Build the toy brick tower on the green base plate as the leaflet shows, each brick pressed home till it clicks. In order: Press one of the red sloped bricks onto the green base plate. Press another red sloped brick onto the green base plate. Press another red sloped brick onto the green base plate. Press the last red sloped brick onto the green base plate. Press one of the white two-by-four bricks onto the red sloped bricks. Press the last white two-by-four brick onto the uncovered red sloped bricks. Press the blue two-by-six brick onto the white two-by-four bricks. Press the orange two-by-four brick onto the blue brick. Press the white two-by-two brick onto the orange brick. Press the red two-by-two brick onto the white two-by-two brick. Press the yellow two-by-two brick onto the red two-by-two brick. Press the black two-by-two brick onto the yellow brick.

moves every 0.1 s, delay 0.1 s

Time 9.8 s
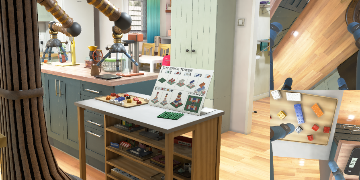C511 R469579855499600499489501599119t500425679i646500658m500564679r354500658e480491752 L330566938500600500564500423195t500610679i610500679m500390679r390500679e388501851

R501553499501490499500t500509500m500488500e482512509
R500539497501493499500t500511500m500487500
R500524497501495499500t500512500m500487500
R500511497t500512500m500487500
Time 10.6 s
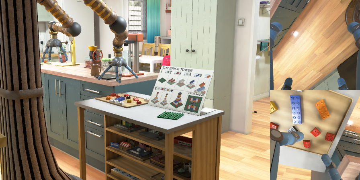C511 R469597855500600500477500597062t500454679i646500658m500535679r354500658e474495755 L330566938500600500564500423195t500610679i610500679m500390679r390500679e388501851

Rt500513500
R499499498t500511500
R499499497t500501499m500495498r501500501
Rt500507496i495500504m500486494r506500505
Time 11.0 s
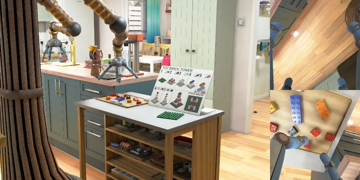C511 R469597855500600500477500597044t500466678i646500658m500530678r355500658e474495755 L330566938500600500564500423195t500610679i610500679m500390679r390500679e388501851

Rt500501500i501500500m500499500r500500499
Rt500507499i498500502m500494498r502500502
Rt500510497i493500505m500490495r506500505
R499500499t500499501i502500499m500505502r498500498 L500501499
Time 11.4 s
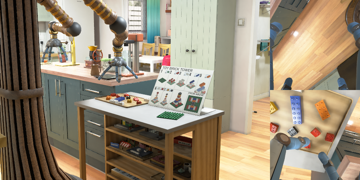C511 R469597855500600500477500597029t500473676i643500660m500522675r357500660e474495755 L330566938500600500564500423195t500610679i610500679m500390679r390500679e388501851

R499506499t500496503r497500497e499507503 L500507499e500508501
R500515498e500516503 L499515498e500517501
R500522498t500498501e499521503 L499522498e500522501
R500525499m500502501e497522504 L500525499e499522500
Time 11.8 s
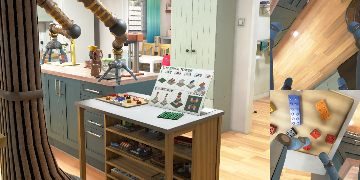C511 R469605855500600500477500597041t500469679i644500659m500530678r355500658e474502755 L330574938500600500564500423195t500610679i610500679m500390679r390500679e388508851

R500525499i502500498e496522504 L500524499e499522500
R500522498e498521503 L500521498e500521500
R500519498e499520502 L500519498e500520501
R500516498e500519502 L500516498e501519501
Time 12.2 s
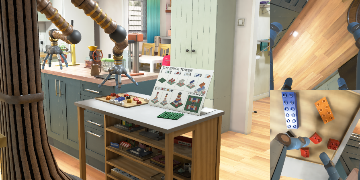C511 R469614855500600500477500597042t500469679i644500659m500530679r354500658e474511755 L330583938500600500564500423195t500610679i610500679m500390679r390500679e388517851

R500510499e501515502 L500510498e501515502
R500503499
hold
hold
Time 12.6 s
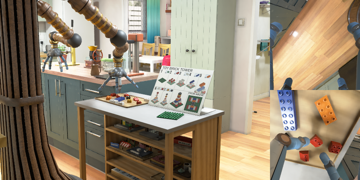C511 R469617855500600500477500597042t500469679i644500659m500530679r354500658e475515755 L330585938500600500564500423195t500610679i610500679m500390679r390500679e388521851

hold
hold
R499505499501501500500
R498511500501502500500
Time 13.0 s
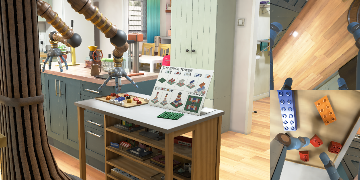C511 R469618855500600500478500597042t500469679i644500659m500530679r354500658e474516755 L330586938500600500564500423195t500610679i610500679m500390679r390500679e388521851

R498515500
R500515499
R500513498
R499509498
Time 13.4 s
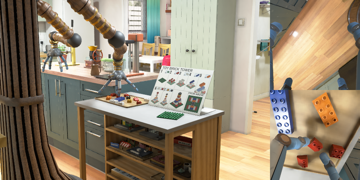C511 R468624855500600500479500598042t500469679i644500659m500530679r354500658e471518756 L330586938500600500564500423195t500610679i610500679m500390679r390500679e388521851

hold
R500500498
hold
hold
Rt500502500i502500498m500497500
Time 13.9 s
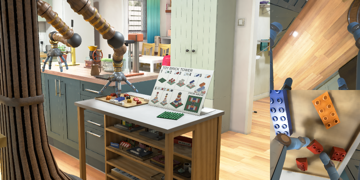C511 R468626855500600500479500598041t500469679i644500659m500530679r354500658e470518756 L330586938500600500564500423195t500610679i610500679m500390679r390500679e388521851

Rt500508500m500492500
Rt500502499m500498499
Rt500506497i501500499m500491496r503500503
Rt500503500i503500497m500496500r499500500
Rt500502501i503500497m500498501
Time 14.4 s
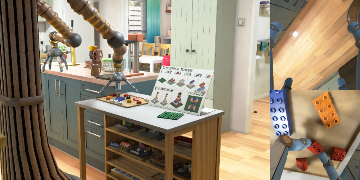C511 R468626855500600501479500598029t500475677i643500661m500524677r355500659e470518756 L330586938500600500564500423195t500610679i610500679m500390679r390500679e388521851

Rt500499500i503500497m500498499r500500499
Rt500505496i499500500m500490494r504500503
Rt500511493i496500504m500482489r507500506
Rt500512493i493500505r507500506
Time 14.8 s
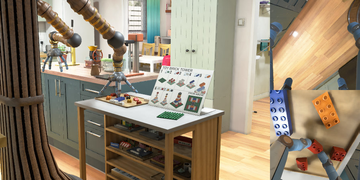C511 R468626855500600500479500598027t500475677i640500663m500522677r360500663e470518756 L330586938500600500564500423195t500610679i610500679m500390679r390500679e388521851

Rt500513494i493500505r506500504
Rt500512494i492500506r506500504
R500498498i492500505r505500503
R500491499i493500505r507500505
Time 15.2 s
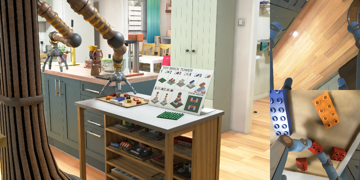C511 R468625855500600501479500598026t500476677i632500669m500522676r368500669e470518756 L330586938500600500564500423195t500610679i610500679m500390679r390500679e388521851

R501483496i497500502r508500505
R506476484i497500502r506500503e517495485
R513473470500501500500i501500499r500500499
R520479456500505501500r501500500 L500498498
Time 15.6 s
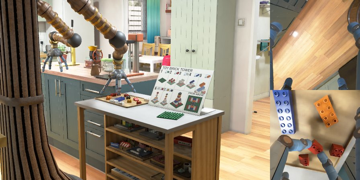C511 R471616849501600501479499598005t500485672i624500674m500510670r376500674e478517747 L330586938500600500564500423195t500610679i610500679m500390679r390500679e388521851

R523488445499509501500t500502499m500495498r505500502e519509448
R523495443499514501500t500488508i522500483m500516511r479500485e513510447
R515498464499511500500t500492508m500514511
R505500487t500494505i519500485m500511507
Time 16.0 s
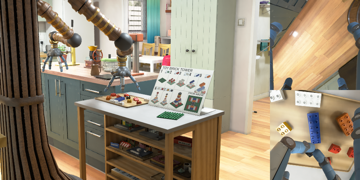C511 R480613829500600501495499600018t500479678i635500667m500517676r361500664e484521726 L330585937500600500564500423195t500610679i610500679m500390679r390500679e388521852

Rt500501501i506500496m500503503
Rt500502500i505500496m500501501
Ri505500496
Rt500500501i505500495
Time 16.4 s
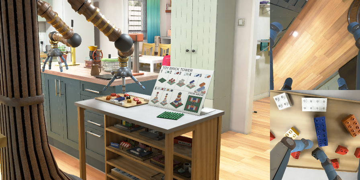C511 R480613829500600500495500600021t500480679i642500661m500520679r354500658e484521726 L330586938500600500564500423195t500610679i610500679m500390679r390500679e388521852

Rt500499500m500501500
R499495499500499500500t500493500i503500497m500506500
R499488501500498500500t500489500i503500497m500511500
R495483512500495500500t500491500i503500497
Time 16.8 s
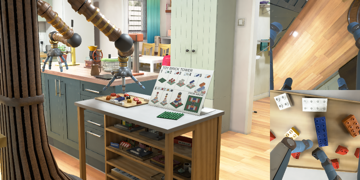C511 R480612829500600500494500600027t500476679i642500661m500523679r354500658e484520726 L330585937500600500564500423195t500610679i610500679m500390679r390500679e388521852

R489481526500490500500i503500497m500506500
R484487538500485500500i503500497
R482497544500482500500i503500497e491483551
R483511540500482500500e486487548
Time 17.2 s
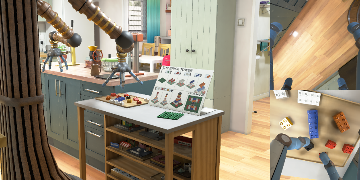C511 R475606842500600500477500597041t500469679i640500663m500530679r354500658e483514743 L330586938500600500564500423195t500610679i610500679m500390679r390500679e388521851

R487523530501483500500i506500494e481494539
R493525516501486500500e483500525
R498519504502491500500e490503512
R500511499502495500500
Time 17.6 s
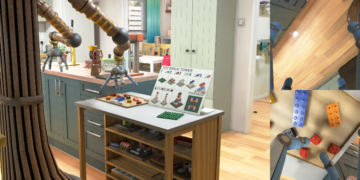C511 R470616854500600499454501589041t500469679i640500663m500530679r354500658e477513754 L330586938500600500564500423195t500610679i610500679m500390679r390500679e388521851

R501504498
hold
hold
R500505499
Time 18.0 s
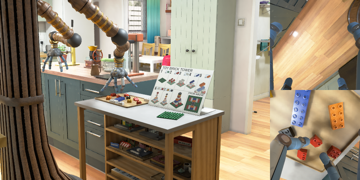C511 R470617854500600500452500588041t500469679i640500663m500530679r354500658e476514754 L330586938500600500564500423195t500610679i610500679m500390679r390500679e388521851

R500511499
R500514498
R499515498
R499513498
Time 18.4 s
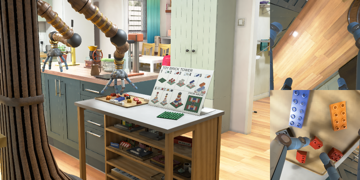C511 R471622854500600500453500588041t500469679i640500663m500530679r354500658e474515756 L330586938500600500564500423195t500610679i610500679m500390679r390500679e388521851

R500508499
R501503499
hold
hold
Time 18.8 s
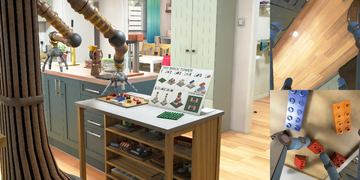C511 R470626854500600500453500588041t500469679i640500663m500530679r354500658e472516756 L330586938500600500564500423195t500610679i610500679m500390679r390500679e388521851

hold
hold
hold
R500499498
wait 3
Rt500506500m500495500
Rt500510500m500490500
Rt500504498i505500495m500494498r501500500
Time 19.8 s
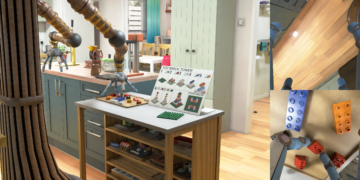C511 R471626854500600500453500588037t500472679i640500663m500529679r354500658e472516756 L330586938500600500564500423195t500610679i610500679m500390679r390500679e388521851

Rt500501500i506500495m500498500r500500499
Rt500504498m500495497r500500499
Rt500511496i502500498m500487495r504500504
Rt500516493i495500504m500479489
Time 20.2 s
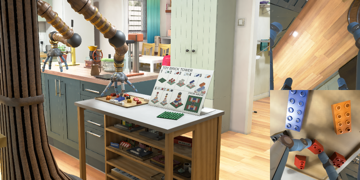C511 R471626854500600500453500588028t500476678i644500659m500524678r355500658e472516756 L330586938500600500564500423195t500610679i610500679m500390679r390500679e388521851

Rt500515493i491500507m500478488r508500506
Ri492500506m500478488r508500506
Ri492500506r508500506
Ri492500505r508500505
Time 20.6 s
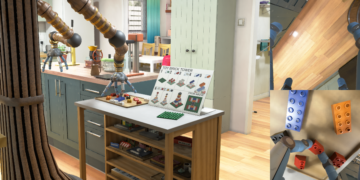C511 R471626854500600500453500588026t500478678i636500666m500524678r364500665e472516756 L330586938500600500564500423195t500610679i610500679m500390679r390500679e388521851

Ri492500505r508500505
R500494498t500514492i492500505r508500505
R500487498i492500505r508500505
R503479490500501500500i492500504r508500505
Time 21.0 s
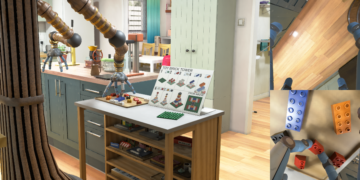C511 R471623854500600500453500588026t500478678i625500673m500523678r374500672e474516755 L330586938500600500564500423195t500610679i610500679m500390679r390500679e388521851

R509472476r508500504e522495475
R515475460500505500500e526499460
R520484448500511500500i496500502r504500502e522506449
R522493441499519501500i496500502r504500501e514513444
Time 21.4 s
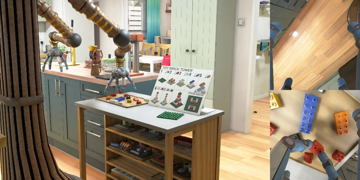C511 R477614839501600501460499592026t500478678i619500676m500524678r382500676e484517737 L330586938500600500564500423195t500610679i610500679m500390679r390500679e388521851

R523497439499527501500e506516442
R522500439499532501500e499517441
R522501440499533501500e493517443
R524501440499532501500e489516446
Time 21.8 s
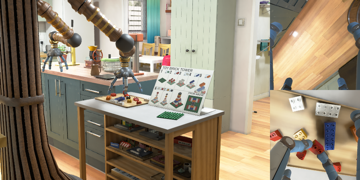C511 R485613816500600501498499600026t500478678i616500677m500524678r385500677e484524709 L330585938500600500564500423195t500610679i610500679m500390679r390500679e388521852

R526501440499531500500e487514448
R529500441499528500500e487510452
R531501443499521500500e490504456
R535501444499512500500
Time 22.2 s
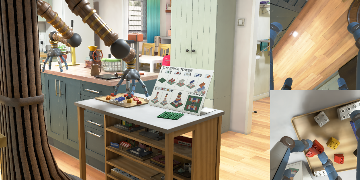C511 R497613791500600501540499592026t500478678i616500677m500524678r385500677e478529685 L330585937500600500564500423195t500610679i610500679m500390679r390500679e388521852

R538500447499505501500
R541499449
R543500452e506486475
R545500455e508484480
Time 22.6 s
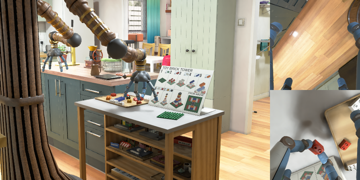C511 R517613766500600501547499588026t500478678i616500677m500524678r385500677e477525670 L330585937500600500564500423195t500610679i610500679m500390679r390500679e388521852

R548499457e509484485
R549499459e510485489
R550499460e511485493
R550499461e512485497
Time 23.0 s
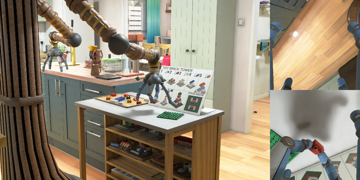C511 R536613749499600501547500588026t500478678i616500677m500524678r385500677e481518663 L330585937500600500564500423195t500610679i610500679m500390679r390500679e388521852

R550499461e513486500
R549501462e514487504
R545505465e514489509
R537507472e511492512
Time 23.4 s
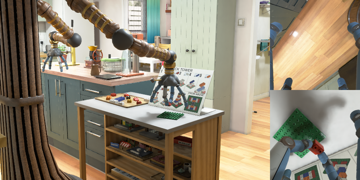C511 R560615731499600501547500588026t500478678i616500677m500524678r385500677e487512664 L330585937500600500564500423195t500610679i610500679m500390679r390500679e388521852

R521510483e507497513
R508510492
hold
hold
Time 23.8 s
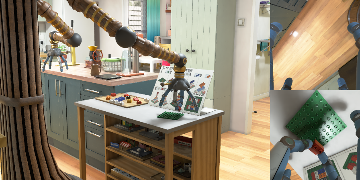C511 R567619726499600501547500588026t500478678i616500677m500524678r385500677e488511667 L330585937500600500564500423195t500610679i610500679m500390679r390500679e388521852

hold
R499499500
R498501501
R496505502
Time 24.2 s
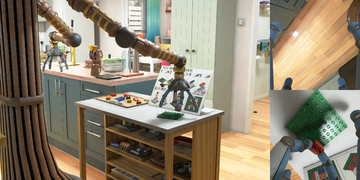C511 R567619726500600500547500588026t500478678i616500677m500524678r385500677e488512667 L330585937500600500564500423195t500610679i610500679m500390679r390500679e388521852

R495508502499500499500
R496510501
R497509500
R499507499
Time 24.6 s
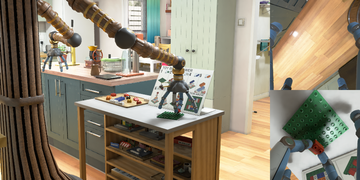C511 R566623727500600500547500588026t500478678i616500677m500524678r385500677e487514669 L330585937500600500564500423195t500610679i610500679m500390679r390500679e388521852

R499504500
R499504500
R499505500
R499507500
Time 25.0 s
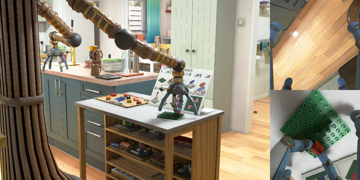C511 R566625727500600500547500588025t500478678i616500677m500523678r385500677e487514670 L330585937500600500564500423195t500610679i610500679m500390679r390500679e388521852

R498508500
hold
hold
R498503500t500512494m500482491
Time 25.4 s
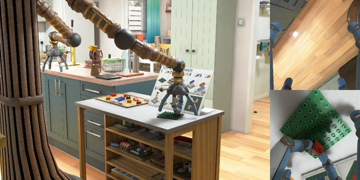C511 R566625727500600499547500588025t500478678i616500677m500523678r385500677e487514671 L330586937500600500564500423195t500610679i610500679m500390679r390500679e388521852

R498500500t500505498m500492497
R499499500t500499500m501500500
Rm500501500
Rt500499499m500502499
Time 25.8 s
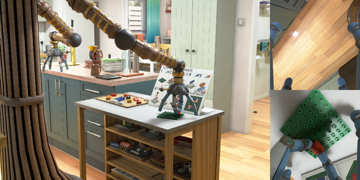C511 R566625727500600499547500588029t500476678i616500677m500525678r385500677e487514670 L330585937500600500564500423195t500610679i610500679m500390679r390500679e388521852

Rt500499500m500502500
Rt500495500i506500497m500505500r494500498
R498498500t500493501i517500491m500506501r482500491
R498493500t500492501i520500488m500507501r482500490
R499486500t500497501i519500487m500503501r484500490
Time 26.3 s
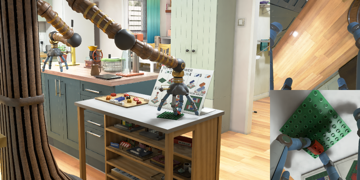C511 R566624727500600500547500588041t500470679i629500670m500531679r371500670e487514670 L330585937500600500564500423195t500610679i610500679m500390679r390500679e388521852

R498482500i514500489r485500489e504493494
R496483501t500501500i511500492m500499500e504493494
R496490501r491500493
hold
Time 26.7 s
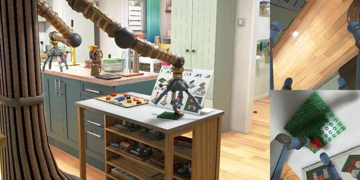C511 R565618727501600500547500588043t500469679i645500658m500531679r357500660e487512666 L330585937500600500564500423195t500610679i610500679m500390679r390500679e388521852

Ri501500499
hold
hold
hold
hold
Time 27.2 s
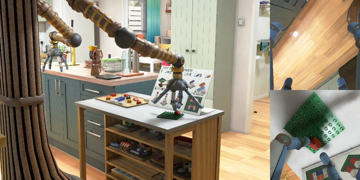C511 R565619727500600500547500588042t500469679i646500658m500531679r354500658e487512666 L330585937500600500564500423195t500610679i610500679m500390679r390500679e388521852

R498499501
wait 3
Rt500505500m500495500
hold
Rt500505500m500495500
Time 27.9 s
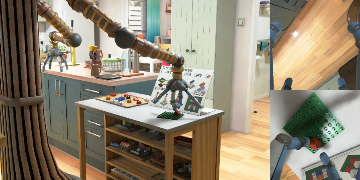C511 R565619728500600500547500588038t500472679i646500658m500529679r354500658e487512666 L330585937500600500564500423195t500610679i610500679m500390679r390500679e388521852

Rt500506500m500494500
Rt500505500m500494500
Rt500506500m500494500
Rt500506500m500494500
